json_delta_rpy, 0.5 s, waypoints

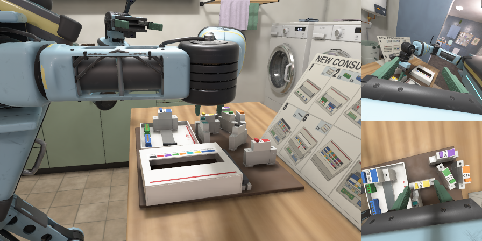R 557 -29 92, 6 34 -94, 98 -18 0, 59. L 402 131 342, 25 -97 -7, -96 -25 7, 110. Base. Camera 182 -755 344, 34 88 -33, 93 -36 -1

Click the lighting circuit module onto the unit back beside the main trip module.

{"right": {"position": {"x": 0.6, "y": 0.7, "z": -22.2}, "rotation": {"roll": 0.0, "pitch": -0.1, "yaw": 0.0}}, "base": {"forward": 0.2, "left": -0.1, "turn_left": 0.0}}
